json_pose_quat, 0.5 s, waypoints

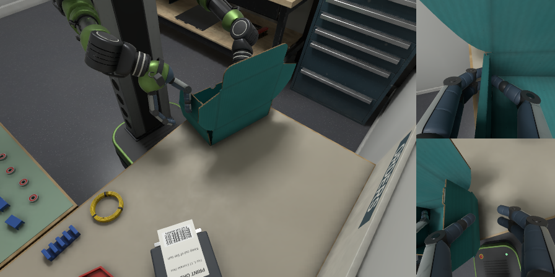R 471 -182 930, 60 12 -79, -11 -97 -23, 38, tips 0 -27 144, 12 29 146, -12 28 146. L 553 100 854, 82 2 -57, -10 -98 -18, 4, tips 0 16 142, 12 -6 147, -12 -3 146. Base. Camera 885 -462 1447, -45 43 -78, 67 74 2
{"right": {"position": [0.471, -0.182, 0.930], "rotation": [0.094, -0.942, 0.091, -0.308], "gripper": 0.038, "thumb": [0.000, -0.027, 0.144], "index": [0.012, 0.029, 0.146], "middle": [-0.012, 0.028, 0.146]}, "left": {"position": [0.553, 0.100, 0.854], "rotation": [0.057, -0.883, 0.086, -0.458], "gripper": 0.004, "thumb": [0.000, 0.016, 0.142], "index": [0.012, -0.006, 0.147], "middle": [-0.012, -0.003, 0.146]}, "base": [0.000, 0.000, 0.000]}

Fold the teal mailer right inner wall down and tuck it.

{"right": {"position": [0.505, -0.118, 0.911], "rotation": [0.107, -0.914, 0.105, -0.377], "gripper": 0.047, "thumb": [0.000, -0.038, 0.148], "index": [0.012, 0.028, 0.146]}, "left": {"position": [0.552, 0.099, 0.845], "rotation": [0.054, -0.877, 0.090, -0.469], "gripper": 0.000, "thumb": [0.000, 0.005, 0.138], "index": [0.012, 0.011, 0.139], "middle": [-0.012, 0.013, 0.138]}}
